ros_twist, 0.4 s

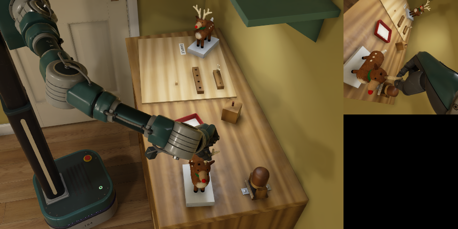R 361 -715 222, 40 -24 -89, 47 88 -2, 0, tips 15 36 124, 16 54 125, 7 45 62, -10 43 56, -22 42 51. Base. Camera -16 -1207 1028, 32 61 -72, 88 -47 0

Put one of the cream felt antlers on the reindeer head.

twist: {linear: {x: 0.001, y: 0.001, z: -0.022}, angular: {x: 0.00, y: 0.00, z: 0.00}}
gripper: {position: 0.000}
thumb: {thumb_x: 0.000, thumb_y: 0.000, thumb_z: 0.000}
index: {index_x: 0.000, index_y: 0.000, index_z: 0.000}
middle: {middle_x: 0.000, middle_y: 0.000, middle_z: 0.000}
ring: {ring_x: 0.000, ring_y: 0.000, ring_z: 0.000}
little: {little_x: 0.000, little_y: 0.000, little_z: 0.000}
cmd_vel: {linear: {x: 0.000, y: 0.000}, angular: {z: 0.000}}
